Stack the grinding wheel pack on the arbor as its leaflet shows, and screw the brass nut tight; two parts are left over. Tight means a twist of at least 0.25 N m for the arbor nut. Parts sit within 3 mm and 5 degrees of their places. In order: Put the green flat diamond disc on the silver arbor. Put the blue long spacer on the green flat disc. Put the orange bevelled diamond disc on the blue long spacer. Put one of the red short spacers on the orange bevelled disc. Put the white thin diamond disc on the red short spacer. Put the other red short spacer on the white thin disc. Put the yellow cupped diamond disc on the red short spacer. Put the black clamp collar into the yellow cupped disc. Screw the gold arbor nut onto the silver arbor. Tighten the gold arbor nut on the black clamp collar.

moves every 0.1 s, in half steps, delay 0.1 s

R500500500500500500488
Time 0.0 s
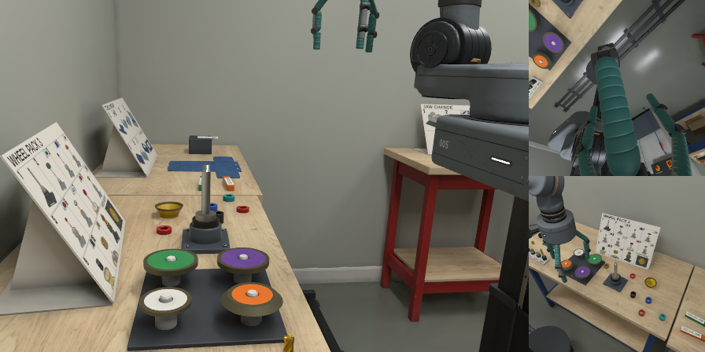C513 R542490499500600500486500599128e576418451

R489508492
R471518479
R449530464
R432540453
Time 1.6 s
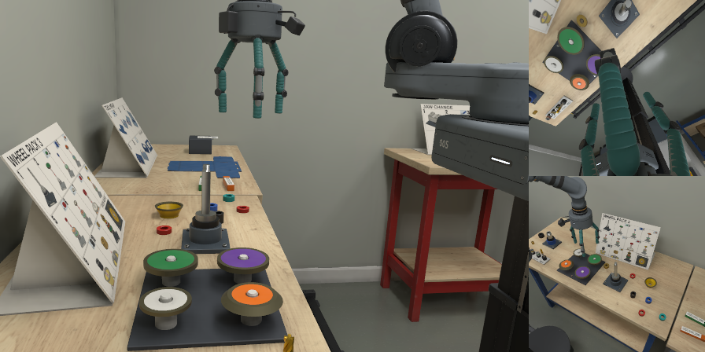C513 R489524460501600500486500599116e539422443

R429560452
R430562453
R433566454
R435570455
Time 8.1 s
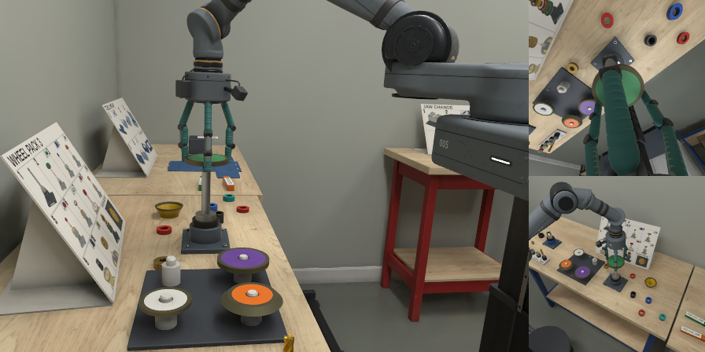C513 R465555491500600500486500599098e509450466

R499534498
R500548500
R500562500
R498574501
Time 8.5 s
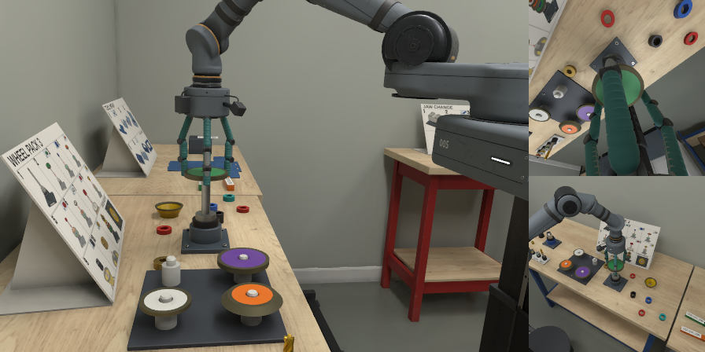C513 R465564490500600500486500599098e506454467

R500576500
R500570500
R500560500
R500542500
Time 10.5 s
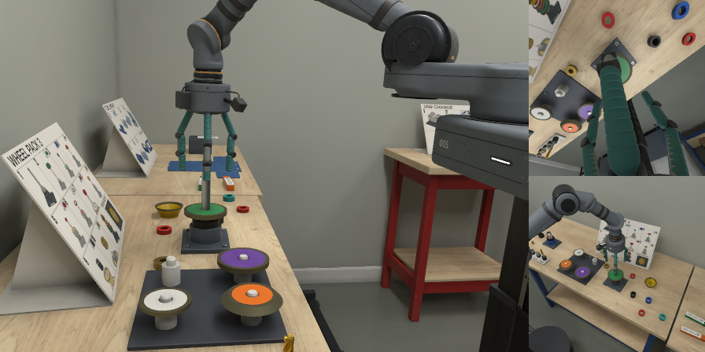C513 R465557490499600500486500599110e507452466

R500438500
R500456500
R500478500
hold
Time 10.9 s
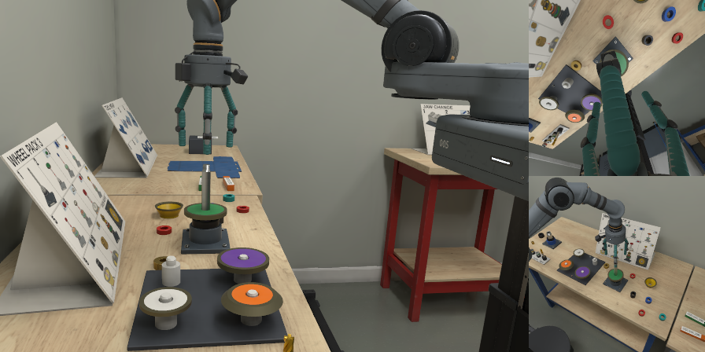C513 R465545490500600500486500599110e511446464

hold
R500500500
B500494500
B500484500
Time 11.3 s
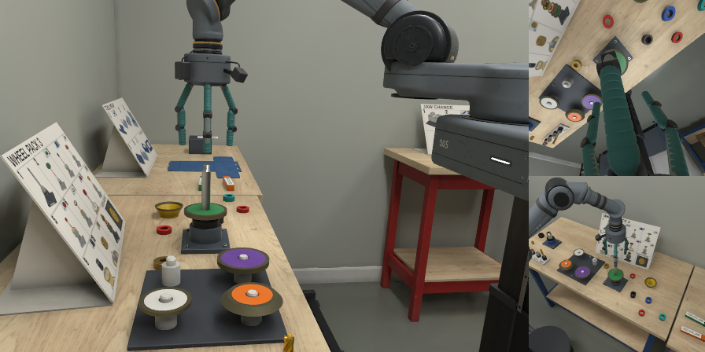C513 R465545490500600500486500599110e511446464

B500472500
B500461500
B500452500
B500445500
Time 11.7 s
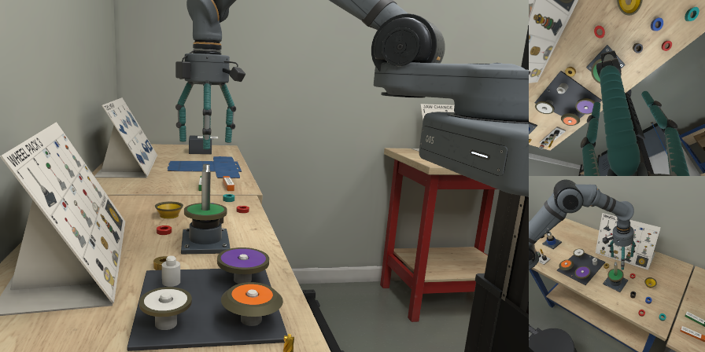C513 R463545504500600500486500599110e510446474

B500439500
B500435500
B500434500
B500435499
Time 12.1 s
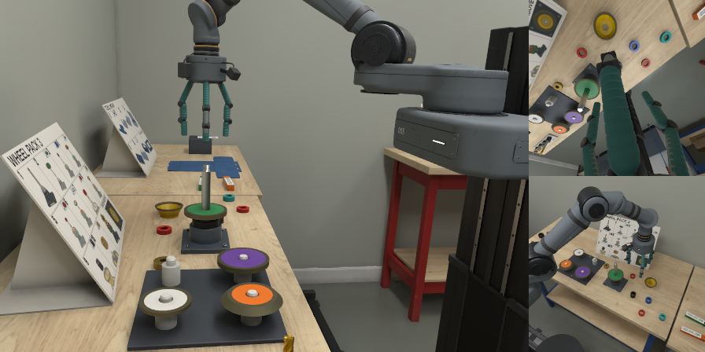C513 R459545530500600500486500599110e506446500

B500438499
B500443500
B500449500
B500457500
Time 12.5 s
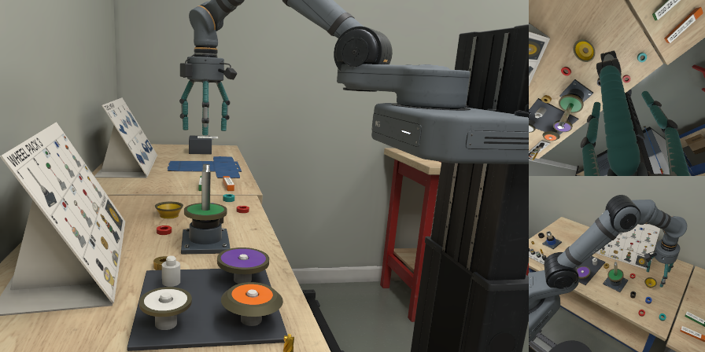C513 R456545557500600499486501599110e502446527

B500466500
B500478500
B500490500
hold
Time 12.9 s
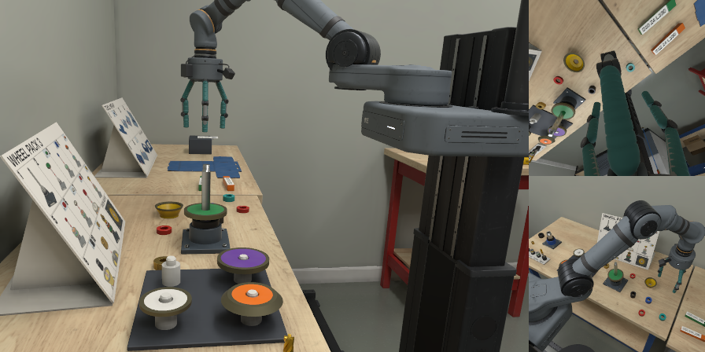C513 R454545570500600499486501599110e500446542

hold
hold
hold
hold
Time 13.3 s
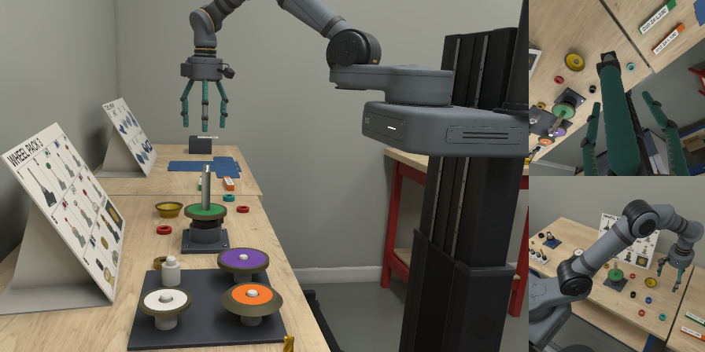C513 R454545569500600500486500599110e500446542

hold
hold
R507522483500500500460
R516546466500500500460
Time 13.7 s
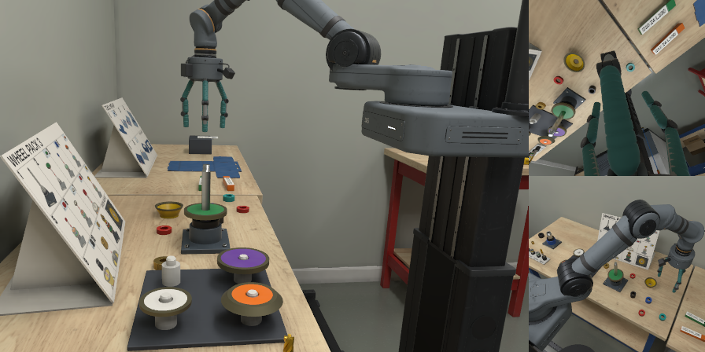C513 R454545569500600500486500599110e500446543

R522564452500500500460
R524576444500500500460
R526588443500500500461
R522594452
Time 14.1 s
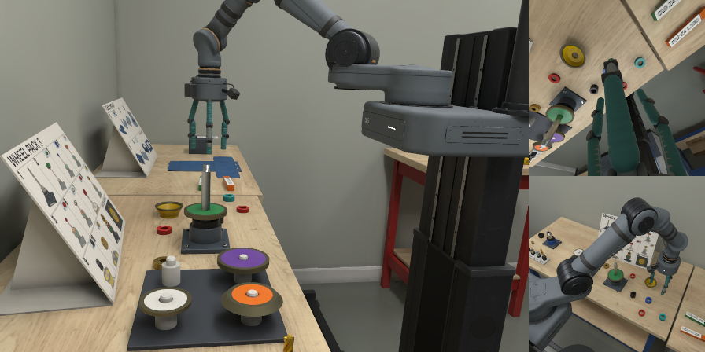C513 R459561558500600500486500599082e498446539

R517594464
R511590478
R504570491
R501548497
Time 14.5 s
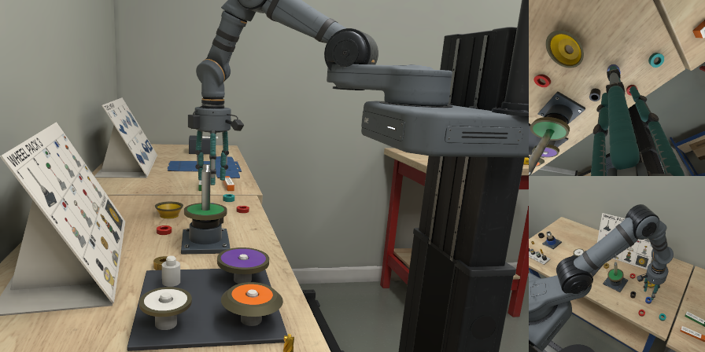C513 R462581551501600500486500599056e491455539

R500524500
hold
R500500500
hold
hold
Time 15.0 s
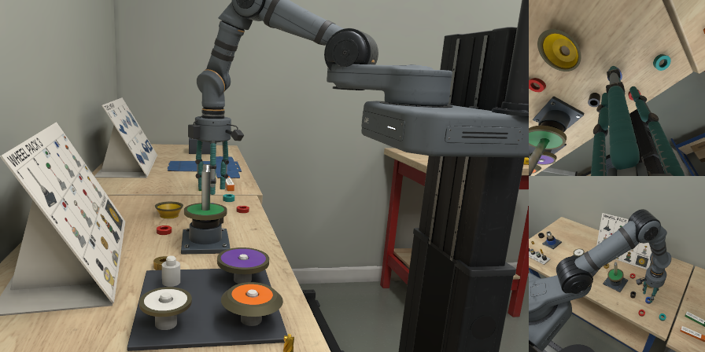C513 R462585551500600500486500599056e488460540

R499522498
R498542496
R498552496
R497548499
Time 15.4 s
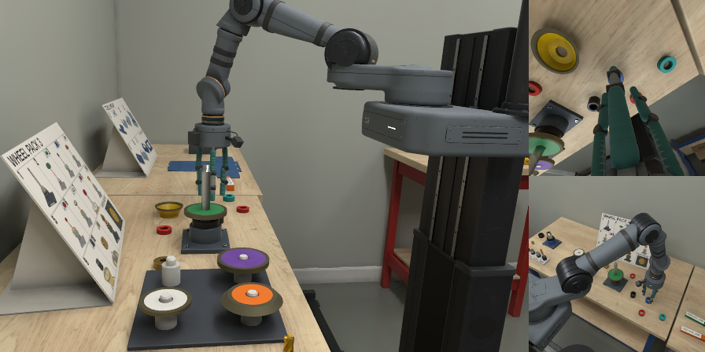C513 R462591551500600500486501599056e487463540

R500538500
R500526500
R500514500
hold
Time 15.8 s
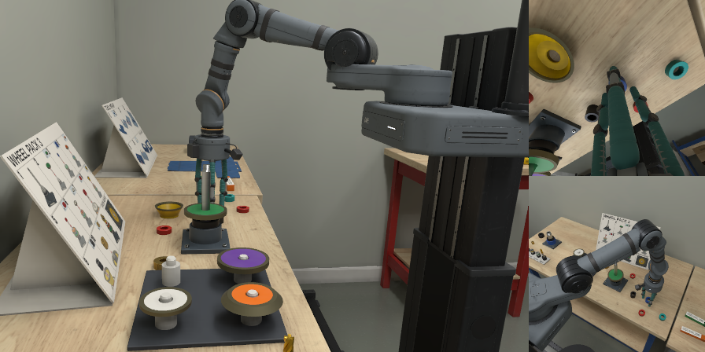C513 R462599551500600500486501599056e484471541

hold
hold
R500500500500500500468
hold
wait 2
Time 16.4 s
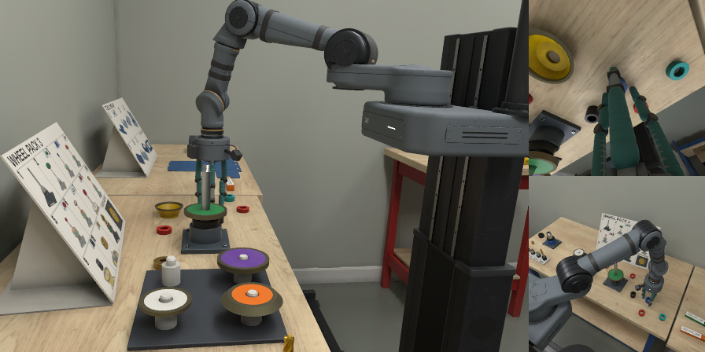C513 R462599551500600500486500599051e484471541

hold
hold
hold
hold
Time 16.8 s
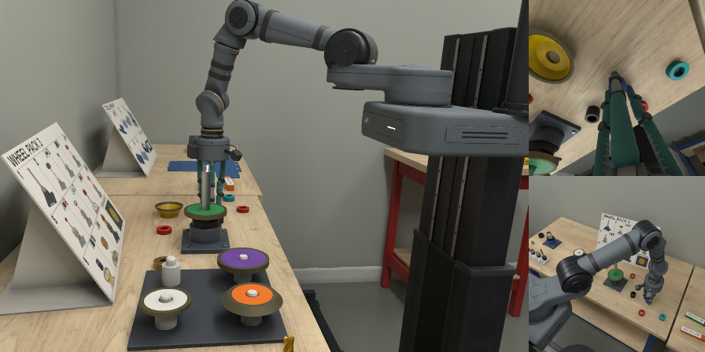C513 R462599551500600500486500599035e484471541

hold
hold
R500478500
R500452500
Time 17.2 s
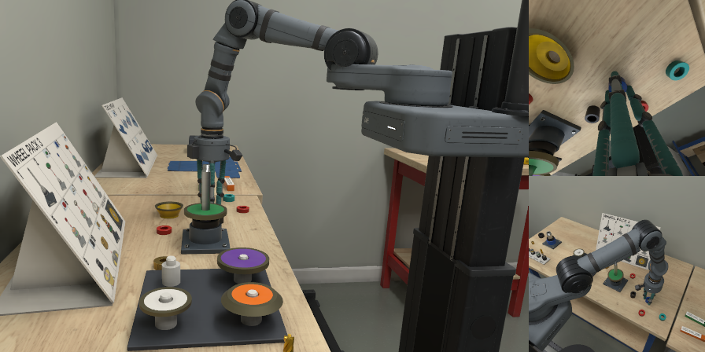C513 R462599551500600500486500599035e484471541

R501426497
R503410494
R501400486
R501396477
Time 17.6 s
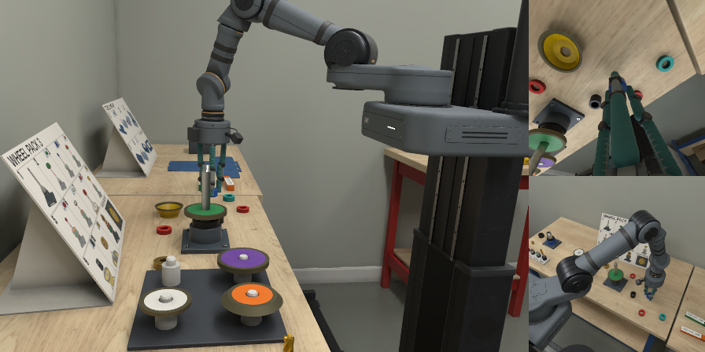C513 R462584550499600500486500599035e488459539

R502398465
R502402453
R502412440
R503422428
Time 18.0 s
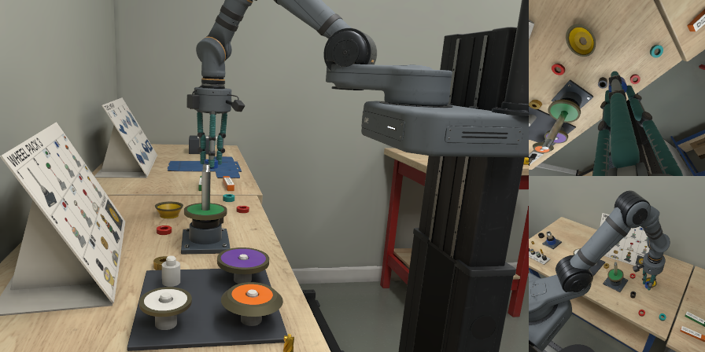C513 R462562544499600500486500599035e497442530

R504432414
R505446404
R504460398
R505472395
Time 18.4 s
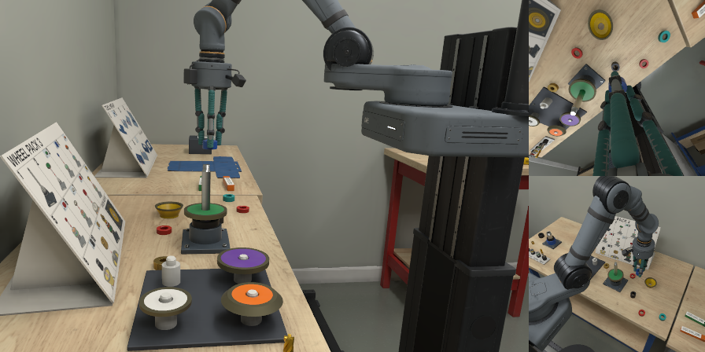C513 R463547526499600500486500599035e504431516

R504484393
R504492393
R504504401
R504516414
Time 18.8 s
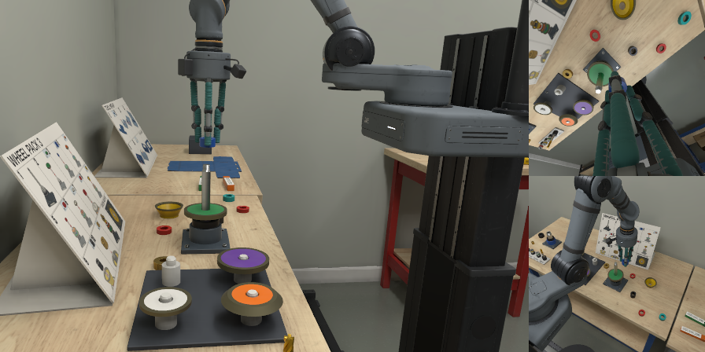C513 R464543503500600500486500599035e507428502

R505528445
R501532477
R499522494
hold
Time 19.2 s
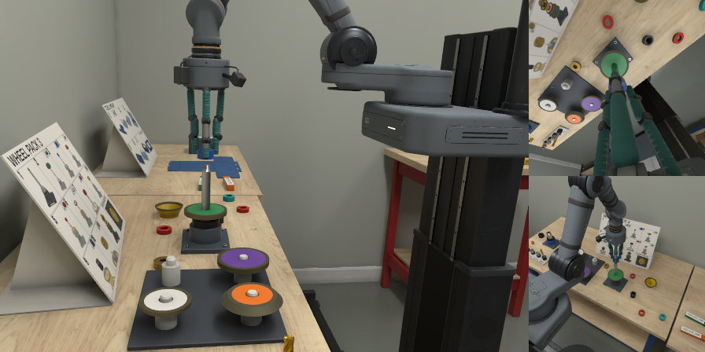C513 R465548490500600500486500599035e503429494

R500500500
hold
hold
hold
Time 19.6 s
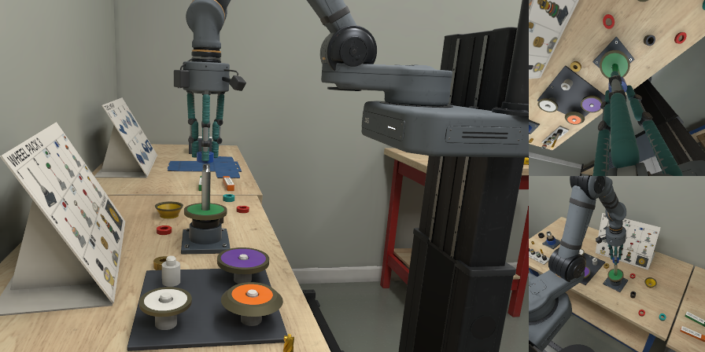C513 R465549490500600500486500599035e503430494

R504510503
R505520502
R504528503
R500532500
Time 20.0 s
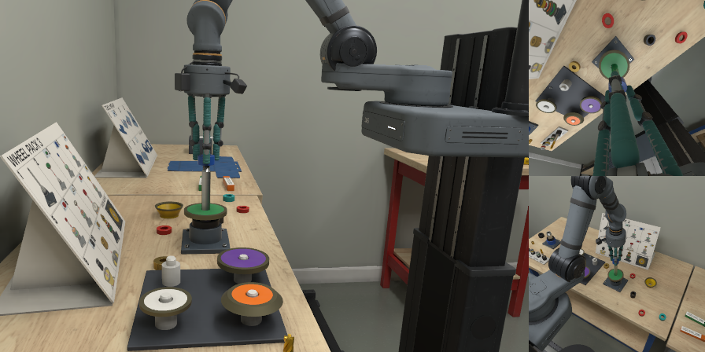C513 R466551491500600500486500599035e501431494

R500544500
R500556500
R500568500
R498572501501500502500
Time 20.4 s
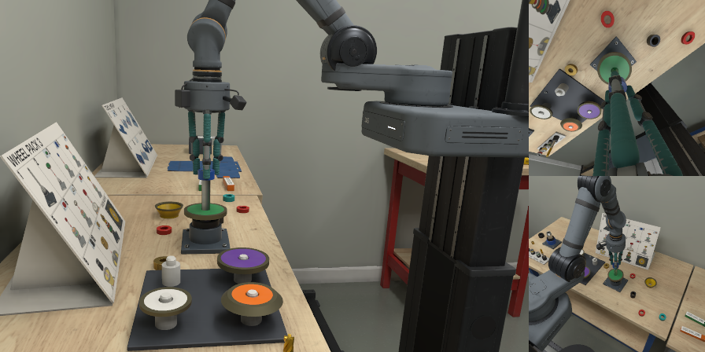C513 R466561491501600500486500599035e495436493

R498564501
R500552500
R500536500
R500522500
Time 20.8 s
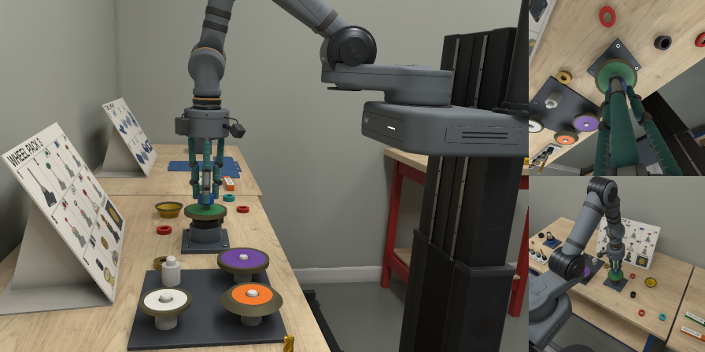C513 R466575491500600500486500599035e485445493

R500510500
hold
hold
R500504500500500500540
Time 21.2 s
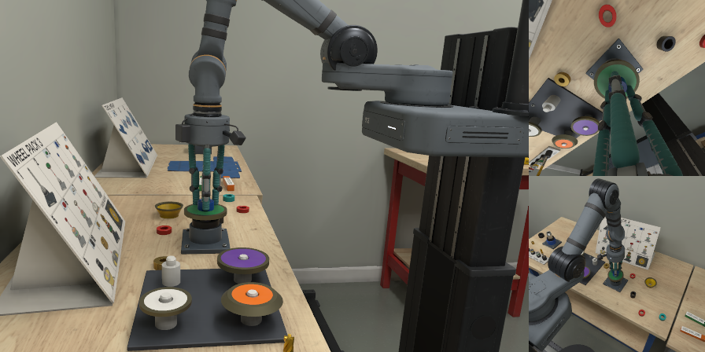C513 R466578491500600500486500599035e484447492

R500502500500500500540
R500500500500500500540
R500492500500500500540
R500474500500500500540
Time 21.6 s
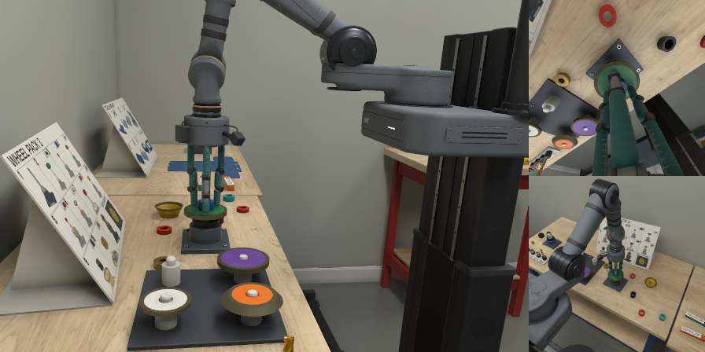C513 R465578491500600500486500599049e483448492

R500452500500500500540
R500428500500500500540
R502410499500500500540
R503400494
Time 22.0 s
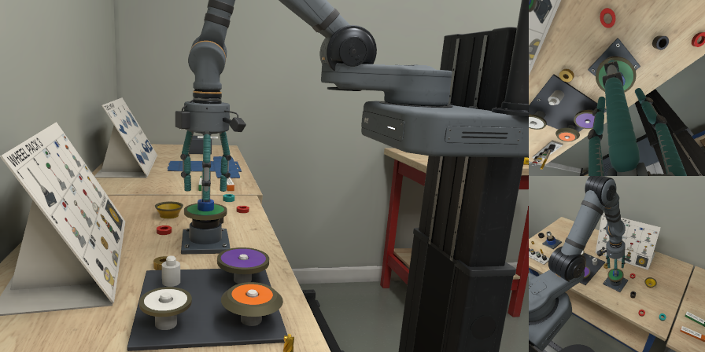C513 R465568491500600500486500599084e490440493

R508404482
R516426453
R526456425
R531480406
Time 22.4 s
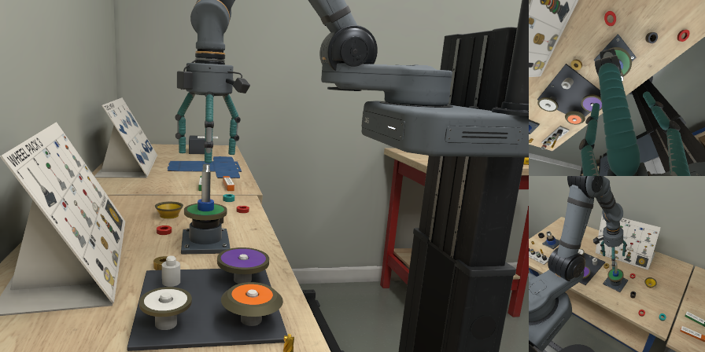C513 R467548486499600500486500599115e505428491

R534496398
R535504400
R534506402
R534508402
